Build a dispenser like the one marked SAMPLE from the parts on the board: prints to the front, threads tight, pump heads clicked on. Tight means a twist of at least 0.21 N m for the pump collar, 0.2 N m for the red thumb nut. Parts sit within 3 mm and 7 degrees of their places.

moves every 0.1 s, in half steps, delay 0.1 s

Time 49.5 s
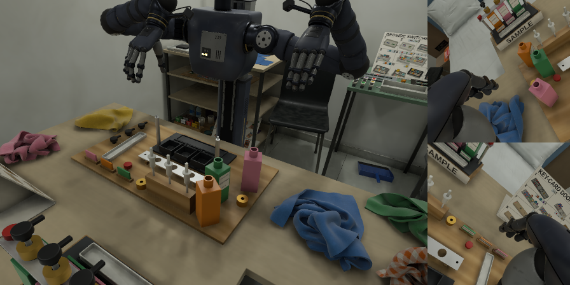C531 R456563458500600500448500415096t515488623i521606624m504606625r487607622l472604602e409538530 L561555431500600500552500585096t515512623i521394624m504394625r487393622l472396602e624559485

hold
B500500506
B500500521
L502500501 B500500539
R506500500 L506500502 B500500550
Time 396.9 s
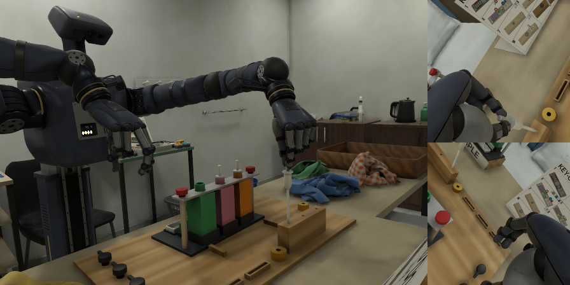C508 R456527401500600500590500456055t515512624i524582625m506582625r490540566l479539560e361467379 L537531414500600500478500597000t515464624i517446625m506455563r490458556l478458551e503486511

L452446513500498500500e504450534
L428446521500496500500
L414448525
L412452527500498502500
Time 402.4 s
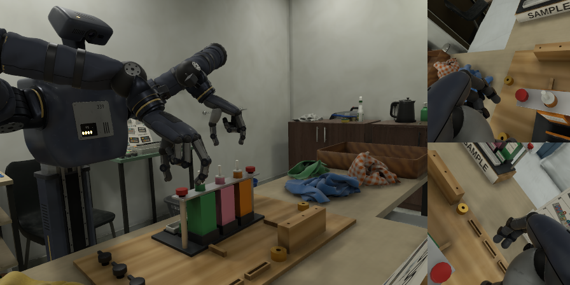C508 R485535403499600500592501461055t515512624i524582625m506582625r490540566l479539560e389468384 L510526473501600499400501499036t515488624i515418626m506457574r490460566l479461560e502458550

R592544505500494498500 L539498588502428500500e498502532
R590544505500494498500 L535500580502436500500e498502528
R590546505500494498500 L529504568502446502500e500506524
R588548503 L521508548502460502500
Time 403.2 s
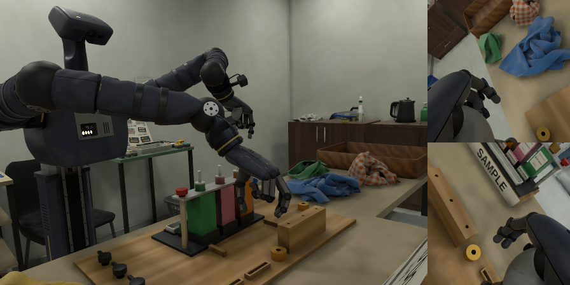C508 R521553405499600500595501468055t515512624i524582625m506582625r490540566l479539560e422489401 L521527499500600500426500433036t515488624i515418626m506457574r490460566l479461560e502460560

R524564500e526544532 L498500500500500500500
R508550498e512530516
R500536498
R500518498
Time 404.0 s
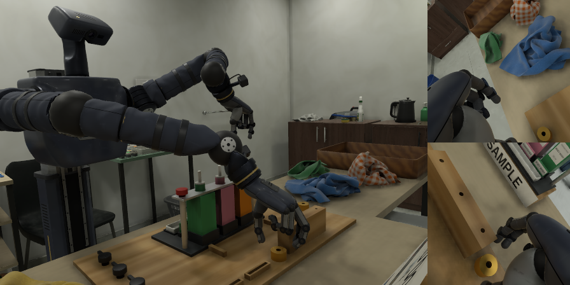C508 R530570406500600500595500470055t515512624i524582625m506582625r490540566l479539560e429501409 L521527499500600500426500432036t515488624i515418626m506457574r490460566l479461560e502460559

R496520498t500505500i500495500m500495500
R496526498t500505500i500495500m500495500
R498524500t500504500i500495500m500495500
R500518500t500504500i500495500m500495500
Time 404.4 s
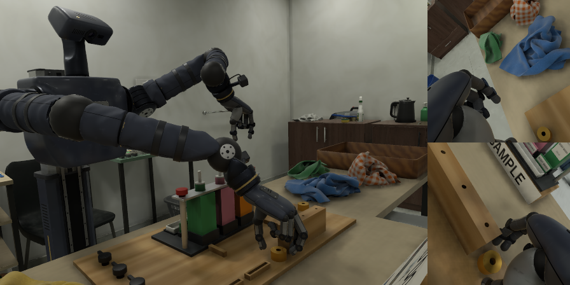C508 R529574405500600500595500470046t515516625i524577625m506577625r490540566l479539560e429503409 L521527499500600500426500432036t515488624i515418626m506457574r490460566l479461560e502460559

R500510500t500504500i500496500m500495500
R500504500t500504500i500496500m500495500
R500502500t500504500i500496500m500495500
Rt500505500i500496500m500495500
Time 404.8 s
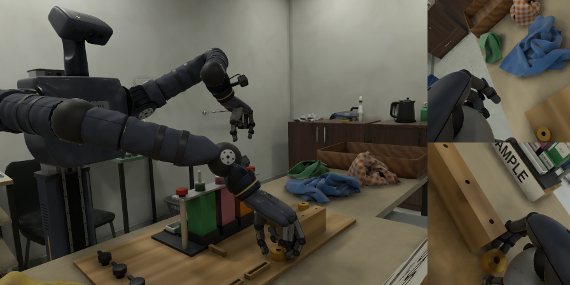C508 R529577405500600500595500470034t515521625i524571625m506570625r490540566l479539560e429504409 L521527499500600500426500432036t515488624i515418626m506457574r490460566l479461560e502460559

Rt500505500i500496500m500495500
Rt500505500i500496500m500495500
Rt500500499i500498500m500499500
Rt501515496i499494498m500493497r500500499l500500499
Rt503530490i498488496m500487494r500500497l501500497
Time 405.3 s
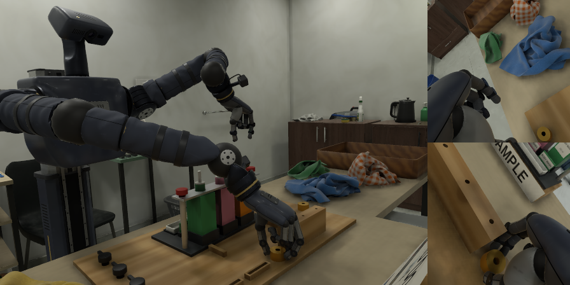C508 R530577405500600500595500470027t515524625i524567625m506566626r490540566l479539560e429505409 L521527499500600500426500432036t515488624i515418626m506457574r490460566l479461560e502460559

Rt504539484i498482494m499481491
Rr500500497l501501497
R500498500t504537484i497481494m499481491r500500497
R500488500l500500498
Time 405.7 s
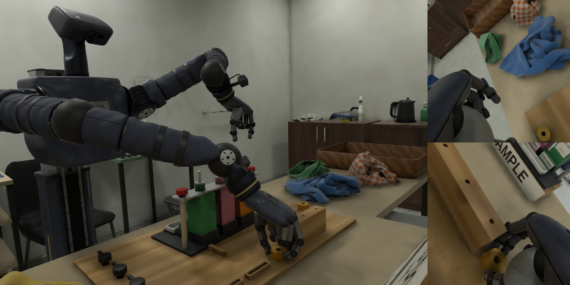C508 R529577405500600500595500470023t516527624i524566625m505565625r490540563l479539557e429505409 L521527499500600500426500432036t515488624i515418626m506457574r490460566l479461560e502460559

R500474500i497481493r500500497l500500498
R498458500
R496444500500494500500t503536484r500501497l500501498
R490434506500472500500
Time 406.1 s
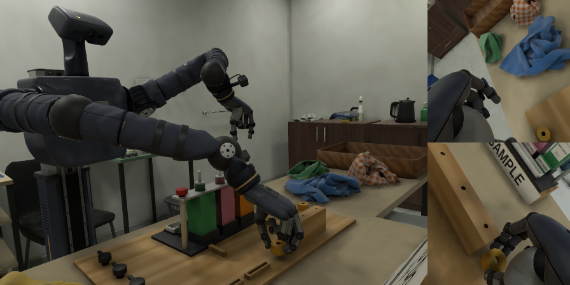C508 R529572405500600500595500470023t516528624i523566625m504565625r490540559l479540554e429502408 L521527499500600500426500432036t515488624i515418626m506457574r490460566l479461560e502460559

R480434510500450500500r500501498l500501498e470476464 Le500500498
R472440516500434500500e466488460
R466444518502426500500e468502466
R462450522502422500500t502536484r500501499l500501499e478510476
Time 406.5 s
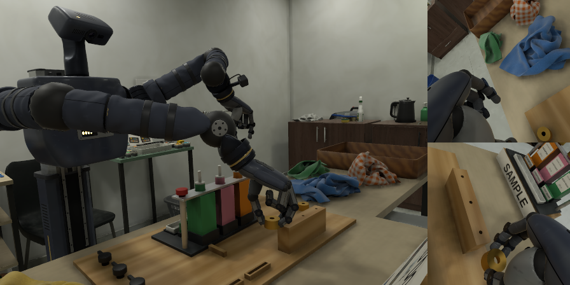C508 R526558407500600499600500501023t516528624i523566625m504565625r490541557l478541552e423497401 L521527499500600500426500432036t515488624i515418626m506457574r490460566l479461560e502460559

R460452524500422500500
R458454526500422500500
R456454524502424500500
R454456524502424500500
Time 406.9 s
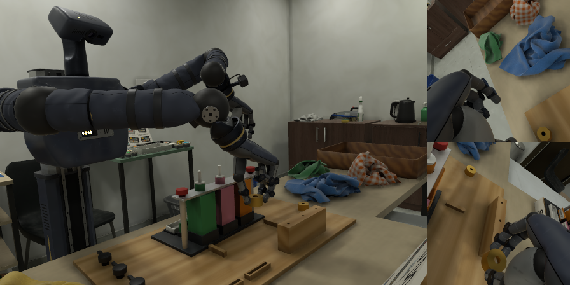C508 R518548412501600499584500554023t515528624i523566625m504565625r490542556l478542551e420498397 L521527499500600500426500432036t515488624i515418626m506457574r490460566l479461560e502460559

R454458526502422500500
R454460527500422502500e526480526 Le500500498
R454460529500424502500e530474532
R452460527500424502500e528480534
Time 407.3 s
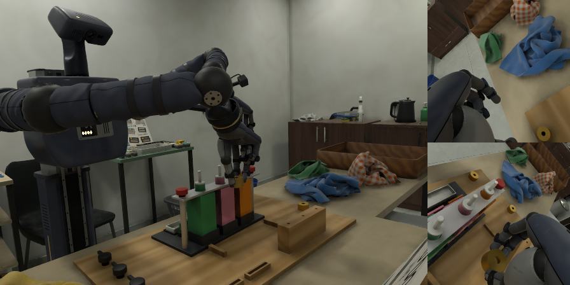C508 R508539417502600500542499591023t515528624i523566625m504565625r490542556l478542551e423496400 L521527499500600500426500432036t515488624i515418626m506457574r490460566l479461560e502460559

R450464529502422502500e526482532
R448470529502422502500e522482528 Le500498500
R446478529502426502500e518486522
R452492525500434502500e512496516
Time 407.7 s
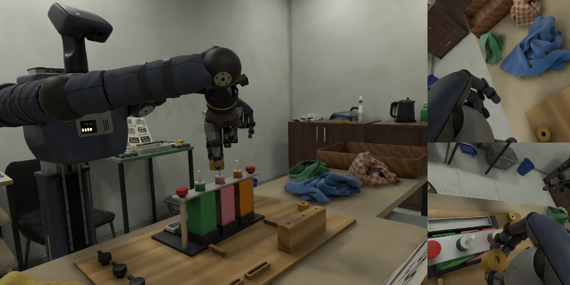C508 R498531423502600502488499599023t515528624i523566625m504565625r490542556l478542551e427492406 L521527499500600500426500432036t515488624i515418626m506457574r490460566l479461560e502459559

R464500522500446502500
R476514514500464502500
R488518508500480502500
R496512502 L500500500
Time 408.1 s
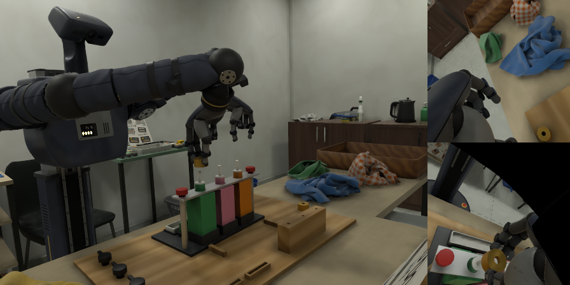C508 R490530428501600502451499587023t515528624i523566625m504565625r490542556l478542551e428492408 L521527499500600500426500432036t515488624i515418626m506457574r490460566l479461560e502460559

hold
hold
hold
R498506502500500502500
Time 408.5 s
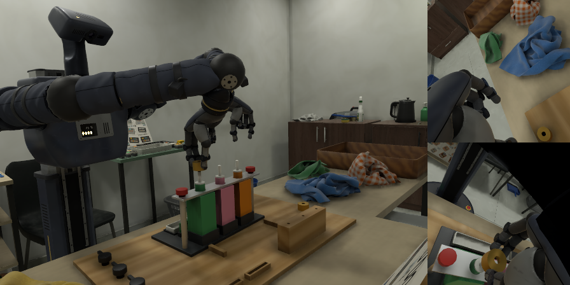C508 R489532428500600502448498585023t515528624i523566625m504565625r490542556l478542551e429493409 L521527499500600500426500432036t515488624i515418626m506457574r490460566l479461560e502460560

R498514504498500504500
R498520502
R498522502
R498518500
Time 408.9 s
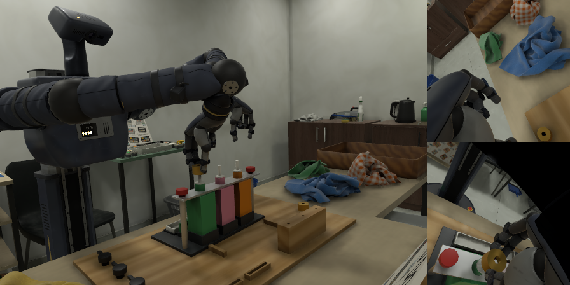C508 R489535428498600501448498585023t515528624i523566625m504565625r490542556l478542551e429494409 L521527499500600500426500432036t515488624i515418626m506457574r490460566l479461560e502460560

R500514500
hold
hold
hold
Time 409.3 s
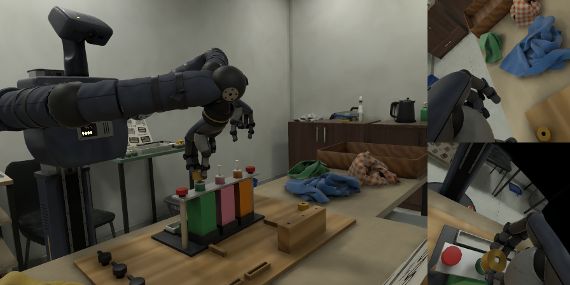C508 R489538428498600501448498585023t515528624i523566625m504565625r490542556l478542551e429496409 L521527499500600500426500432036t515488624i515418626m506457574r490460566l479461560e502460560

R500508500t502536485i497480493r499501500
R498518500
R498520500
R500516500
R500512500
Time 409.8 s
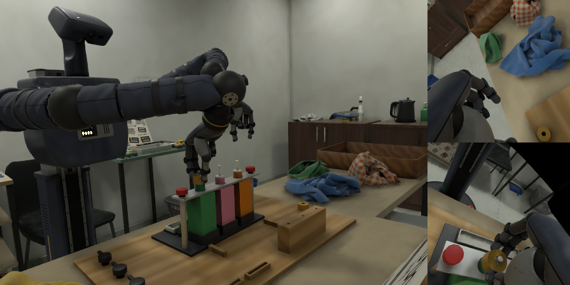C508 R489540428498600501448498585023t514527624i522566625m504565625r489543556l478542551e429497408 L521527499500600500426500432036t515488624i515418626m506457574r490460566l479461560e502460560

R500508500
hold
R500502500
hold
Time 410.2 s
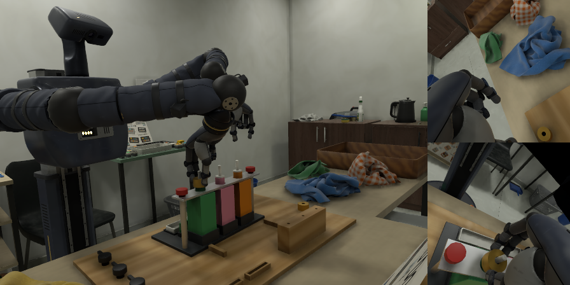C508 R489542428498600501448498585023t513527624i522566625m504565625r489543556l478542551e429498408 L521527499500600500426500432036t515488624i515418626m506457574r490460566l479461560e502460560

hold
R500502500500516500500
R500502500500534500500e474502466
R498502498502554500500
R498502498502570500500
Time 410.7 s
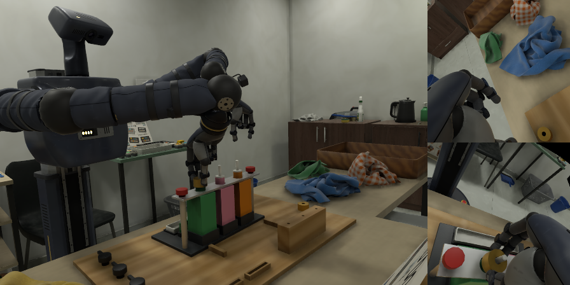C508 R489542429498600501462499593023t513527624i522566625m504565625r489543556l478542551e426499405 L521527499500600500426500432036t515488624i515418626m506457574r490460566l479461560e502460560

R498502498500586500500e421508425
R498500500500598500500
R496500500502604500500
R496500500502604498500e413486443
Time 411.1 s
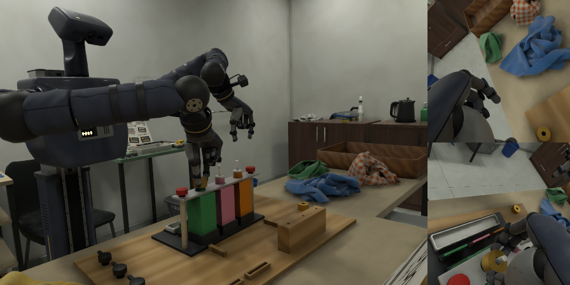C508 R488542428499600501525499597023t512527624i522565625m504565625r489543556l478542551e412500391 L521527499500600500426500432036t515488624i515418626m506457574r490460566l479461560e502460560

R498500500502596498500e430464459
R498500502502588498500
R498500502500584498500e464444486
R498500502500580498500
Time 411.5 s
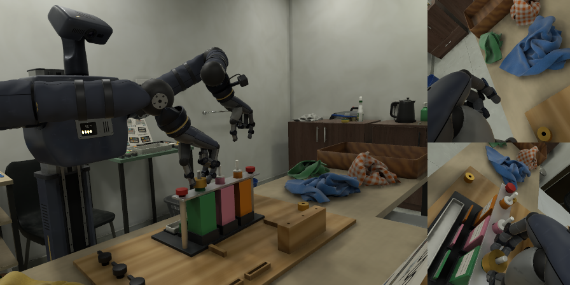C508 R488542429501600502581498559023t511527624i522565625m504565625r489543556l478542551e397494382 L521527499500600500426500432036t515488624i515418626m506457574r490460566l479461560e502460559

R496500502500576500500t506537485m502480491e492468500
R498500502502576500500
R498500502500580500500
R498502502500586500500t508537484m498480491
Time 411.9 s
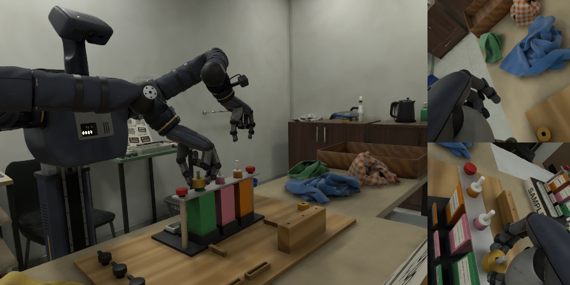C508 R488542429502600502600498506023t510527624i523565625m507566625r489543556l478542551e395486382 L522527499500600500426500432036t515488624i515418626m506457574r490460566l479461560e502460560

R498502504500594502500
R498502504500602502500t510536485
R500502502498606502500
R500502504498606502500e583492565
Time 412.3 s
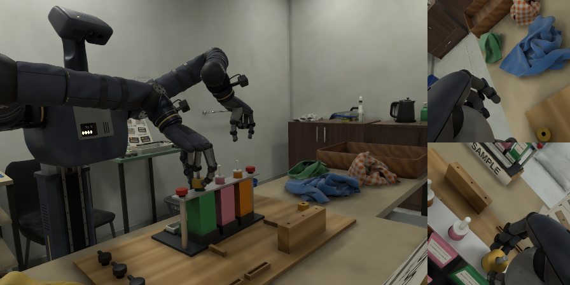C508 R489542429503600501580498441023t512527624i523566625m505566625r489543556l478542551e405484387 L521527499500600500426500432036t515488624i515418626m506457574r490460566l479461560e502460559

R500500504498604502500
R500502504498604502500e573496573
R500502504500606502500e567472583
R500502504500606502500e557458587
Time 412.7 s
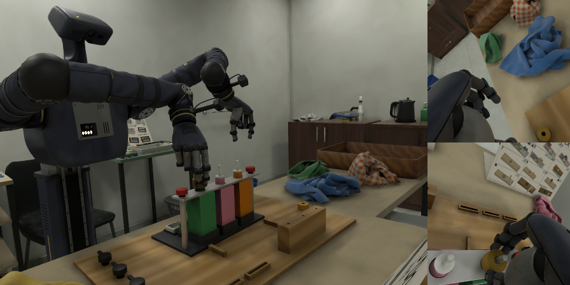C508 R489542429502600498517498401023t514527624i523566625m505565625r489543556l478542551e421483401 L521527499500600500426500432036t515488624i515418626m506457574r490460566l479461560e502460559

R502500504500604502500e553506573
R502500504500598502500
R502500502500582502500e529516548
R500500502500560500500e524492542
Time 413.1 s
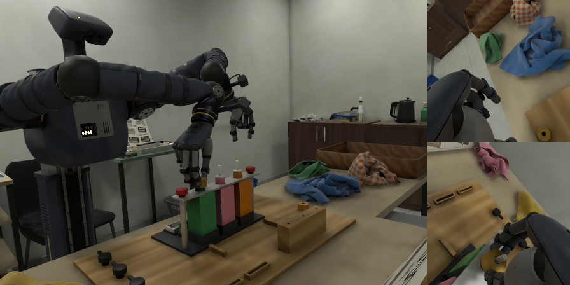C508 R489543429500600498447498415023t515527624i523566625m505565625r489543556l478542551e432483415 L521527499500600500426500432036t515488624i515418626m506457574r490460566l479461560e502460559

R500500504500532500500t504536485
Rt503529489i498484494m501485494r500501499
Rt503531488i498482493m501484493
Rt503535486i498481493m501483493
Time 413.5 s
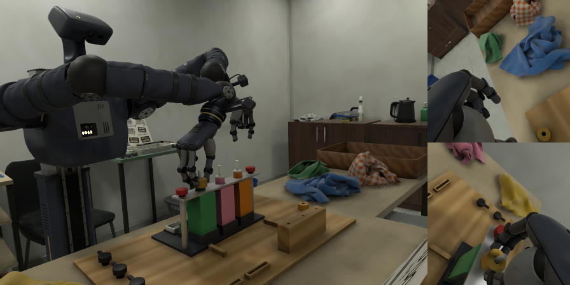C508 R489542429500600497431498428024t516527624i523566625m506565625r490543556l478542551e435482420 L521527499500600500426500432036t515488624i515418626m506457574r490460566l479461560e502460560

R500500502500498500500t501524492i498487496m500488495
R500500502500494500500t500506499i499497499m499497499
R500500502500486500500t500499500i499501500m499501500
R500500502500472500500t500498500i500502500m499502500e492502484
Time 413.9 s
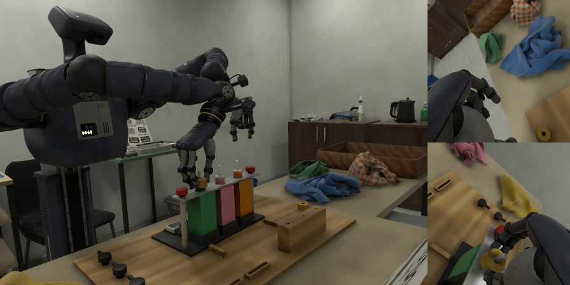C508 R489542429500600497433498426026t516526624i523567625m506566626r490543555l478542551e434482420 L521527499500600500426500432036t515488624i515418626m506457574r490460566l479461560e502460560

R498502502502452500500t499497500i500503500m500503500e484512466
R498500500502422500500t499494500i500504500m500505500r500499501l500500501e470482456
R498500498502400500500t499493500i500508500m501509500r500500503l501498503e457446454
R496498496502392500500i500507500m501506500r500499504l501498506
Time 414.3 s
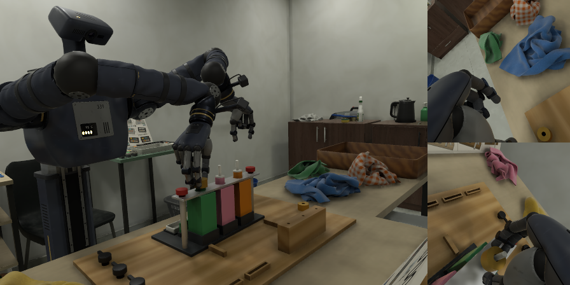C508 R489543429501600498472499404036t515521624i523573625m505571626r490543556l478542551e431481414 L522527499500600500426500432036t515488624i515418626m506457574r490460566l479461560e502460560

R494498496502390502500t500498500i500503500r500498507l500499503
R496498496502390502500i501498500l501498503
R500500498500390500500r500500503l501499503
R500500498500390500500r500500502l501499503e423502431
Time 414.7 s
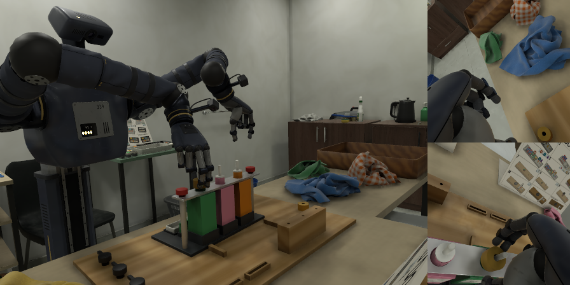C508 R488543429500600500550500414043t515518624i524576625m506576626r490541563l478539557e418474401 L521527499500600500426500432036t515488624i515418626m506457574r490460566l479461560e502460560

R500498500500390500500r500500502
R500498500502394500500l500500501
R500500498502400500500r500499501l500500501e440522457
R502500496502410498500
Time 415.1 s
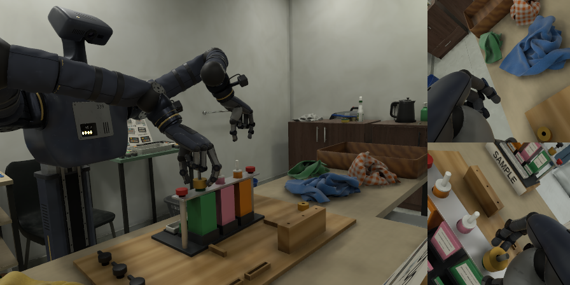C508 R488543429499600499597501476043t515518624i524575625m506576626r490541565l478539559e403476388 L521527499500600500426500432036t515488624i515418626m506457574r490460566l479461560e502460560

R502500496502422498500
R502500498502426500500
R504500498502428500500
R504500500500426500500e510566494
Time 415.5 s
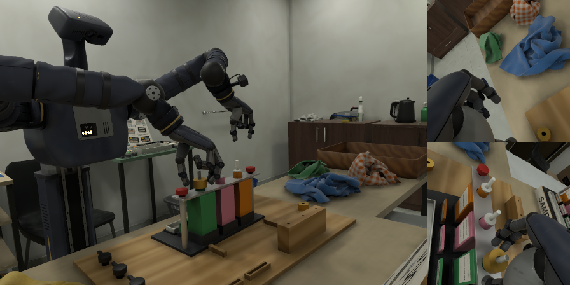C508 R488542429500600500594500534043t515518624i524575625m506576626r490540566l478539560e396481383 L521527499500600500426500432036t515488624i515418626m506457574r490460566l479461560e502460560

R502500498500424500500
R500502498500416500500
R500500500500408500500
R500500502500400500500
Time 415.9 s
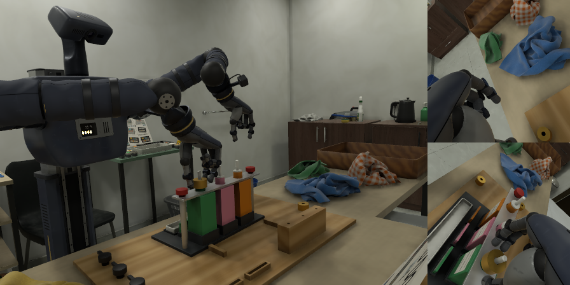C508 R489542428500600500560500580043t515518624i524575625m506576626r490540566l478539560e400494383 L521527499500600500426500432036t515488624i515418626m506457574r490460566l479461560e502460560

R500500502500394500500
R500502502500404500500
R500500502500426500500
R500500500498456500500
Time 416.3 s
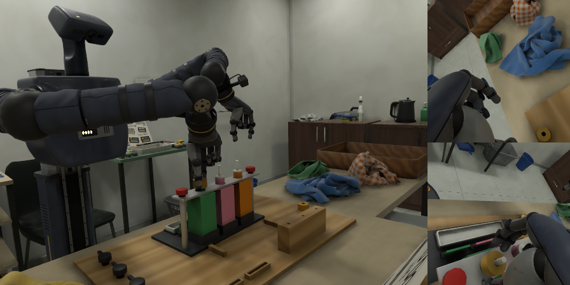C508 R489543429500600501500499600043t515518624i524575625m506576626r490540566l478539560e415500393 L521527499500600500426500432036t515488624i515418626m506457574r490460566l479461560e502460559

R500498498498482500500e518490516
R498500498498496500500
hold
Rt500502500i500498500m500498500
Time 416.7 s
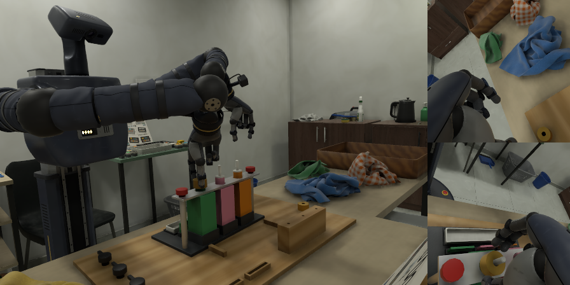C508 R489542429500600501480499598043t515518624i524575625m506576626r490540566l478539560e420499398 L521527499500600500426500432036t515488624i515418626m506457574r490460566l479461560e502460559

Rt500505500i500495500m500494500
R500500500498504500500t500505500i500495500
Rt500505500i500495500m500494500
R500500500500504500500t500504500i500495500m500494500
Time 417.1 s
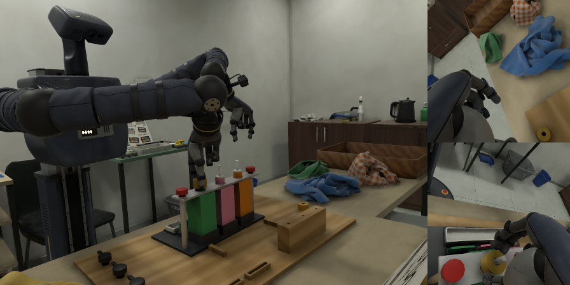C508 R489543429500600500482500598033t515522625i524570625m506570626r490540566l478539560e420499398 L521527499500600500426500432036t515488624i515418626m506457574r490460566l479461560e502460559

R500500500500506500500t500505500i500495500m500494500
R500500500500506500500t499500500i500495500m500494500
R500500500500504500500t500504499i499498500m500498499
R500500500500504500500t502520495i498492498m500492496r500500498l501501498
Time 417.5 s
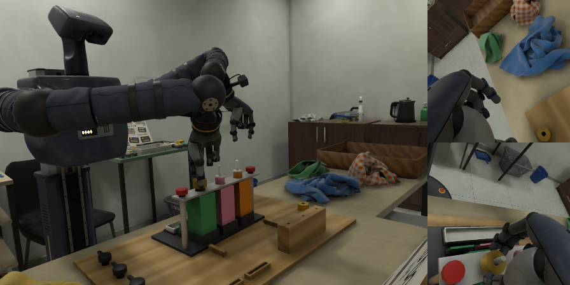C508 R489543429500600500485500599028t515523625i524566626m506566626r490540566l478539560e419499397 L521527499500600500426500432036t515488624i515418626m506457574r490460566l479461560e502460559

R500500500500518500500t504535488i498486495m499486493r500500497
R500500500500536500500t505540483i498482493m499482491r500500497l501500497
R498500500500560500500i497482493r500500497l501500498e450496457
R498500500500584500500t504539483i497480493m499480491r500500497l500500498
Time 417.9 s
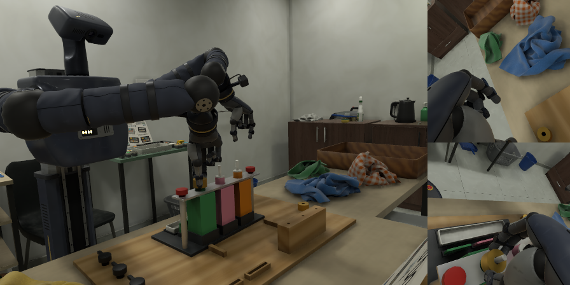C508 R489543429500600499499501600024t515526624i524565625m506565625r490540563l479540557e416499394 L522527499500600500426500432036t515488624i515418626m506457574r490460566l479461560e502460559

R498500500500598498500r500500497l500500498
R498500500500600498500m500480491r500500497l500500498e430470457
R498500500502592498500e444442471
R500500502502580498500t505538483i495482493r500501498l500501498e464412490
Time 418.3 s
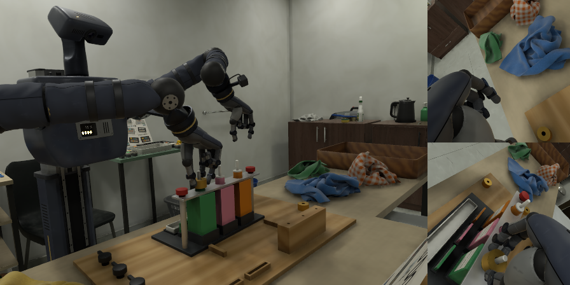C508 R489543429500600499567501574023t514527624i526564625m505565625r490540559l479540554e402496384 L521527499500600500426500432036t515488624i515418626m506457574r490460566l479461560e502460560

R500500502500574498500e482394508
R498500500500570500500
R498500500500570500500r500501498l500501498
R500500500500570500500
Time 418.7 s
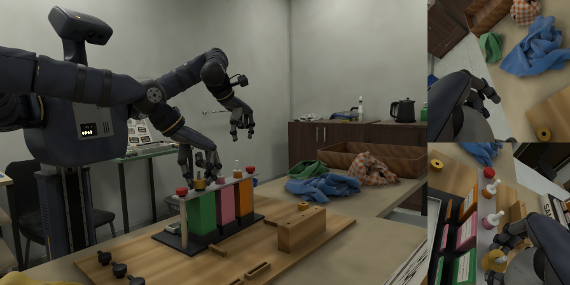C508 R489543429500600499594500535023t514527624i524564625m505565625r490541558l478540553e397477384 L521527499500600500426500432036t515488624i515418626m506457574r490460566l479461560e502460560

R500500500500574500500
R498500500500582500500t506538483i497481493r499502499
R498502500500588500500
R500502500500596502500e559484547
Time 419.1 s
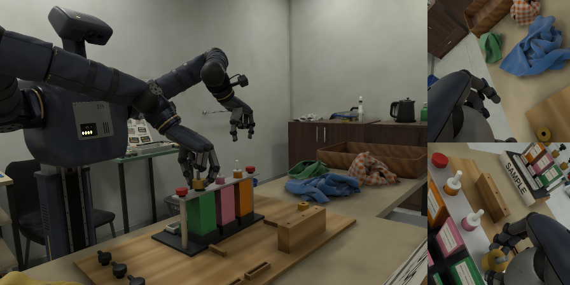C508 R488543429500600500598500482023t515527624i524565625m505565625r490542556l478541551e401469389 L521527499500600500426500432036t515488624i515418626m506457574r490460566l479461560e502460560

R500502500500602502500
R500502502500604502500e573490567
R498502502500604502500
R498502502500604502500
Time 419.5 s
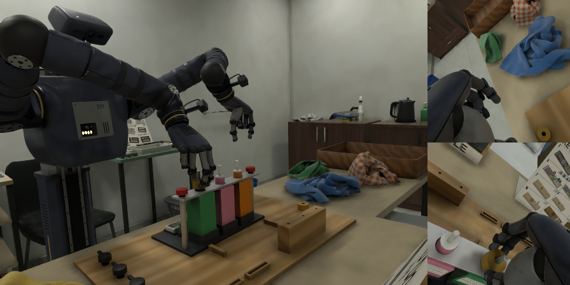C508 R489543429501600500562500422023t516527624i525564625m506565625r490543556l478541551e414466400 L521527499500600500426500432036t515488624i515418626m506457574r490460566l479461560e502460559

R498502502500598502500e559518561
R498500502500580502500
R498500502500556502500
R498500502500528502500
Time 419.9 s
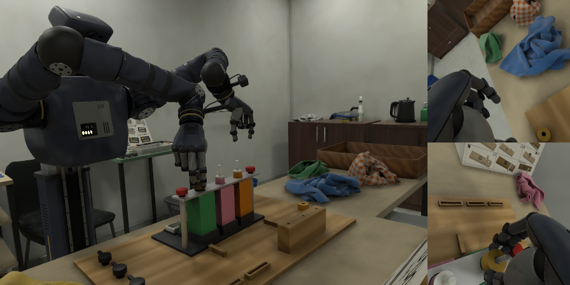C508 R489543429501600500498500400023t516527624i525565625m506565625r490543556l478541551e425469412 L521527499500600500426500432036t515488624i515418626m506457574r490460566l479461560e502460559

Rt503533487i496483494m500482493
Rt503531488i496484494m500483493
hold
R498502502500498500500t501520494i498490497m500490496
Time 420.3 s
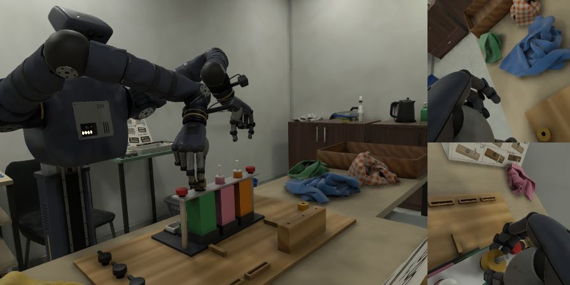C508 R489543429500600499486499401023t516527624i524565625m506565626r490543556l478541551e427470414 L521527499500600500426500432036t515488624i515418626m506457574r490460566l479461560e502460559

R498502502500494500500t500503499i500498499m500498499
R498500500500486500500t500499500i501501500m500501500
R498500500500470500500t499498500i500502500m500502500
R500500500502450500500t499497500i500503500m500503500
